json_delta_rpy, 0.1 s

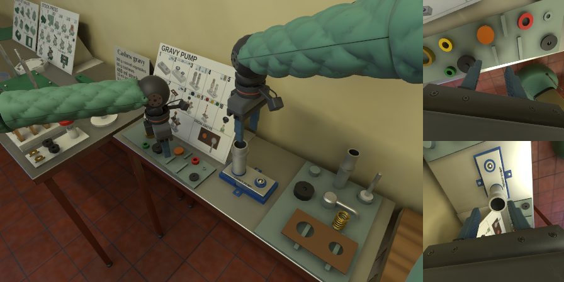R 838 -361 191, 0 0 -100, -84 55 0, 52. L 866 -108 68, 0 0 -100, -87 -49 0, 44. Base. Camera 310 -368 637, 72 14 -68, 16 -99 -3

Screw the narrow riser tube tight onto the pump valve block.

{"right": {"position": {"x": 0.5, "y": -15.3, "z": 7.9}, "rotation": {"roll": -0.2, "pitch": -0.1, "yaw": 9.0}}, "left": {"position": {"x": -0.1, "y": -0.3, "z": 0.1}}}
